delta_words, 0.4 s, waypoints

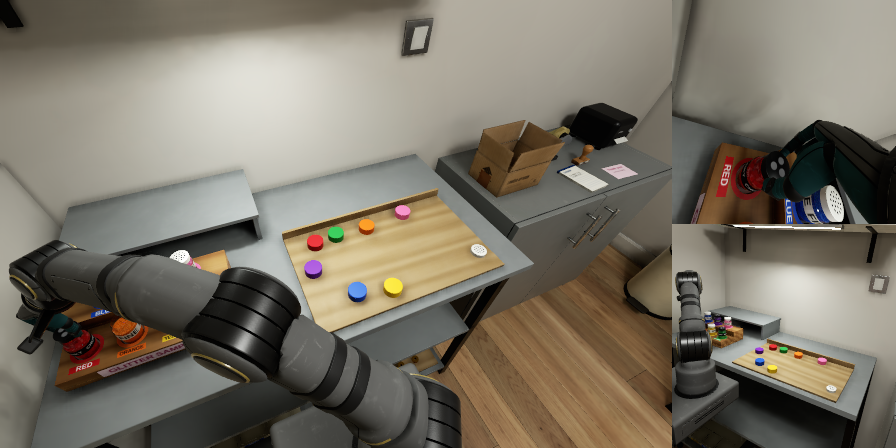R -481 521 251, 1 100 0, -98 1 18, 20, tips 12 17 104, 12 62 105, 6 37 53. Base. Camera 1484, 0 71 70, 100 0 0

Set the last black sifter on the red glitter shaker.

R left 2 down 1 near 1 tipaway 0 close 15t501514497i502486497m500500500 B500500500
